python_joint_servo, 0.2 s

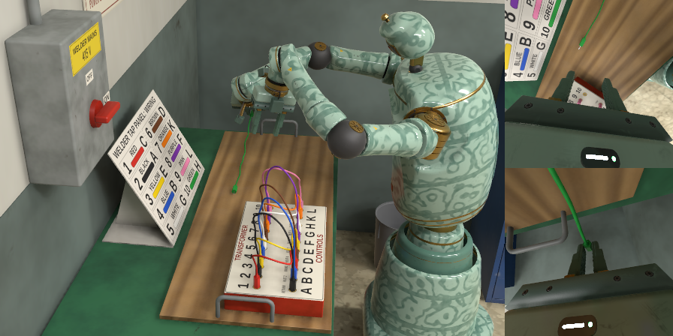R joints 118 2 -115 53 142 -145 13, 639 -183 96, -1 -71 -71, 100 -2 0, 14. L joints 124 48 -79 100 145 -130 30, 550 243 231, 22 -2 -98, -92 -33 -20, 52. Torso joints 185. Base. Camera 392 1849 993, 10 -87 -48, -99 -12 1
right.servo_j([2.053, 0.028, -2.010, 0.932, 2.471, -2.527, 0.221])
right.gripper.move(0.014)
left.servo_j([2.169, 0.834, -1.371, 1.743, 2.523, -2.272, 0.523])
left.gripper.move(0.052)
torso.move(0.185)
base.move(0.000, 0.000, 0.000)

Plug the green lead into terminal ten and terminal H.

right.servo_j([2.079, 0.081, -2.014, 0.978, 2.473, -2.528, 0.209])
right.gripper.move(0.000)
left.servo_j([2.065, 0.747, -1.383, 1.703, 2.391, -2.267, 0.439])
